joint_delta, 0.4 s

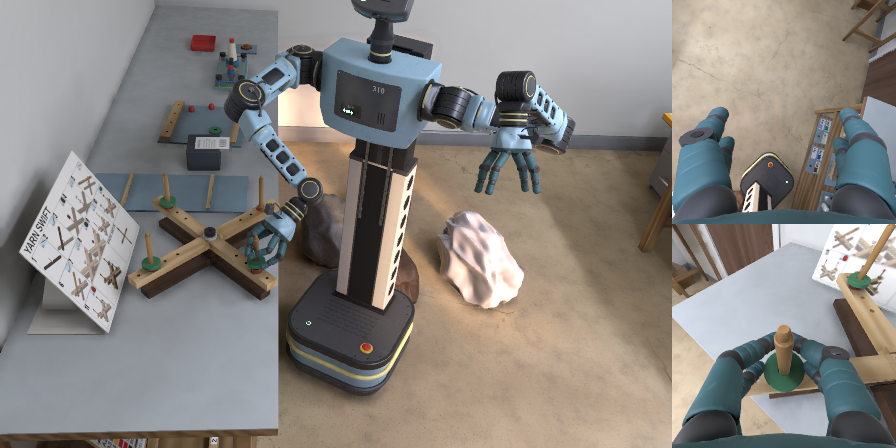R joints 90 10 -119 88 -145 81 29, 600 -70 136, 77 -30 -56, -36 -93 0, 0, tips 19 -8 130, 19 5 131, -19 30 131, -19 -30 131. L joints 134 91 -93 114 -97 110 -23, 402 471 435, 42 24 -88, 73 -67 16, 112, tips 19 66 131, 19 -66 131, -19 -66 131, -19 66 131. Torso joints 753. Base. Camera 1624 584 1196, -73 -31 -61, -44 89 7

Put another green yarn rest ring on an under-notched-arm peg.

R482493491485487491510500t500501499i500496498m500494499r500506499 B500500500
